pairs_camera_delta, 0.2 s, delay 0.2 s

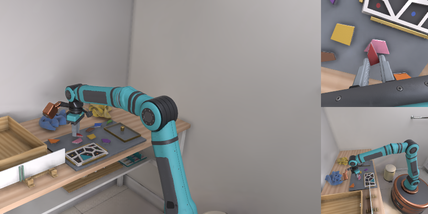R -440 134 1713, -11 91 41, -21 38 -90, 22. Base. Camera 916, 11 -91 -40

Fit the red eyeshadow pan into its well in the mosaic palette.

position x=+32 y=+5 z=-13 rotation rx=-4.5 ry=+37.8 rz=+17.0 grip=-1 | base forward=+0 left=+0 turn_left=+0.0
